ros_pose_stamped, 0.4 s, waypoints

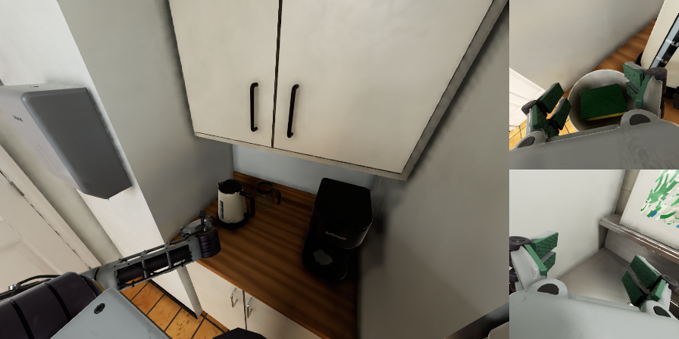R 452 -519 464, 72 60 -35, 58 -80 -17, 112. L 440 507 117, 43 74 -52, 86 -51 0, 97. Camera 104 41 724, 76 40 -52, 46 -89 0
right_pose: {position: {x: 0.4519, y: -0.5193, z: 0.4638}, orientation: {x: -0.796, y: -0.208, z: -0.514, w: 0.243}}
right_gripper: {position: 0.1119}
left_pose: {position: {x: 0.4403, y: 0.5068, z: 0.1167}, orientation: {x: -0.757, y: -0.432, z: -0.424, w: 0.245}}
left_gripper: {position: 0.0973}

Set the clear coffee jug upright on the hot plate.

right_pose: {position: {x: 0.4516, y: -0.5195, z: 0.4638}, orientation: {x: -0.796, y: -0.208, z: -0.514, w: 0.243}}
left_pose: {position: {x: 0.4606, y: 0.4618, z: 0.1531}, orientation: {x: -0.779, y: -0.389, z: -0.440, w: 0.221}}
left_gripper: {position: 0.0784}
